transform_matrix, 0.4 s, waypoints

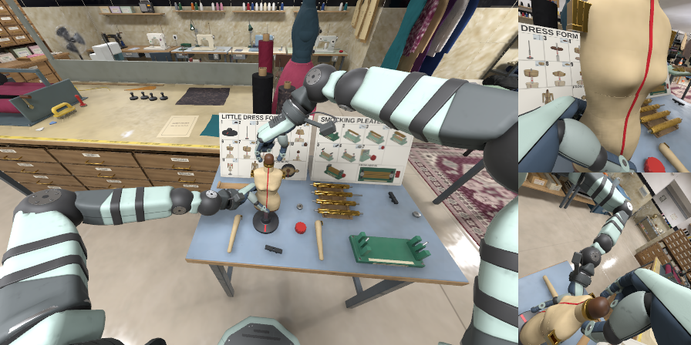R 490 6 327, 0 1 -100, -19 98 1, 24, tips 12 14 105, 12 64 105, 5 37 63, -8 34 55. L 490 5 143, -7 -84 -54, -100 9 -1, 72, tips 13 1 105, 17 -84 106, 3 -83 105, -10 -84 102. Base. Head 5 44. Camera 137 7 620, 71 6 -70, 8 -100 0
right matrix: -0.981 -0.191 0.002 0.490 -0.191 0.981 0.007 0.006 -0.003 0.006 -1.000 0.327; gripper: 0.024; thumb: 0.012 0.014 0.105; index: 0.012 0.064 0.105; middle: 0.005 0.037 0.063; ring: -0.008 0.034 0.055
left matrix: -0.054 -0.996 -0.073 0.490 -0.533 0.091 -0.842 0.005 0.845 -0.007 -0.535 0.143; gripper: 0.072; thumb: 0.013 0.001 0.105; index: 0.017 -0.084 0.106; middle: 0.003 -0.083 0.105; ring: -0.010 -0.084 0.102
base: 0.000 0.000 0.000
head: 0.080 0.773

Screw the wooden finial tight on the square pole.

right matrix: -0.982 -0.191 0.001 0.490 -0.191 0.981 0.006 0.007 -0.003 0.005 -1.000 0.327; gripper: 0.023; index: 0.013 0.064 0.105; middle: 0.005 0.036 0.063; ring: -0.008 0.033 0.054
left matrix: -0.058 -0.995 -0.081 0.489 -0.532 0.099 -0.841 0.003 0.845 -0.006 -0.535 0.141; gripper: 0.075; thumb: 0.013 0.005 0.104; index: 0.017 -0.083 0.105; middle: 0.003 -0.084 0.105; ring: -0.011 -0.084 0.102
